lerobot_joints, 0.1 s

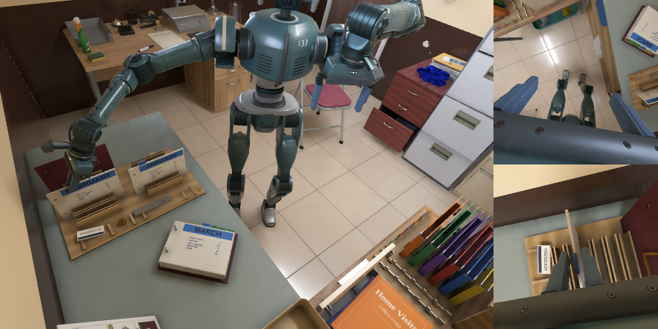R joints 63 68 -69 54 62 -59 -132, 512 -690 156, 28 -42 -87, -82 -57 1, 20. L joints 132 15 -113 68 -49 98 -133, 492 86 489, 0 0 -100, 0 -100 0, 110. Torso joints 470. Base. Camera 1089 -203 889, -68 8 -73, 4 100 8
{"right_j1.pos": 62.7, "right_j2.pos": 67.5, "right_j3.pos": -69.2, "right_j4.pos": 53.9, "right_j5.pos": 61.9, "right_j6.pos": -58.7, "right_j7.pos": -131.6, "right_grip.pos": 18, "left_j1.pos": 132.4, "left_j2.pos": 15.3, "left_j3.pos": -112.5, "left_j4.pos": 67.9, "left_j5.pos": -49.2, "left_j6.pos": 97.7, "left_j7.pos": -132.8, "left_grip.pos": 100, "t1.pos": 469.8, "forward.pos": 0.0, "left.pos": 0.0, "turn_left.pos": 0.0}

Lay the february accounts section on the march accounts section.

{"right_j1.pos": 61.3, "right_j2.pos": 67.2, "right_j3.pos": -69.4, "right_j4.pos": 53.5, "right_j5.pos": 61.8, "right_j6.pos": -56.9, "right_j7.pos": -130.8, "right_grip.pos": 0, "left_j1.pos": 132.4, "left_j2.pos": 15.3, "left_j3.pos": -112.5, "left_j4.pos": 67.9, "left_j5.pos": -49.2, "left_j6.pos": 97.7, "left_j7.pos": -132.8, "left_grip.pos": 100, "t1.pos": 469.9, "forward.pos": 0.1, "left.pos": 0.1, "turn_left.pos": 0.0}
